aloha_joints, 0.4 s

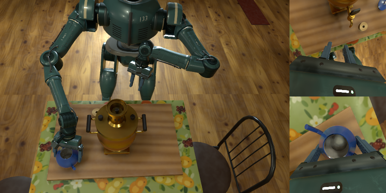R joints 72 26 -86 54 -117 60 43, 669 -238 51, 38 -6 -92, -16 -99 0, 105. L joints 82 32 -83 135 -112 92 77, 340 50 203, 31 -15 -94, -40 -91 1, 38. Torso joints 375. Base. Camera 1142 31 1152, -61 5 -79, -3 100 9
[1.425, 0.558, -1.444, 2.359, -1.963, 1.607, 1.348, 0.34, 1.253, 0.454, -1.492, 0.936, -2.035, 1.048, 0.750, 0.96, 0.375, 0.000, 0.000, 0.000]

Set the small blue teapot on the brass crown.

[1.426, 0.558, -1.444, 2.361, -1.963, 1.608, 1.350, 0.34, 1.273, 0.474, -1.487, 0.973, -2.025, 1.073, 0.738, 0.86, 0.375, 0.000, 0.000, 0.000]
